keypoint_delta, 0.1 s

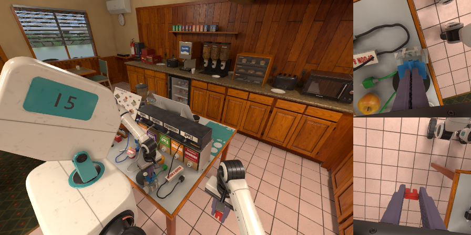R 169 623 295, 0 100 0, -77 0 64, 29. L -153 759 579, -8 99 9, -75 0 -66, 2. Base. Camera 900, 0 52 86, 100 -1 0

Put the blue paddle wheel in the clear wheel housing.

R500500500478500518522500481 L500507500503500503497500497 B500500500
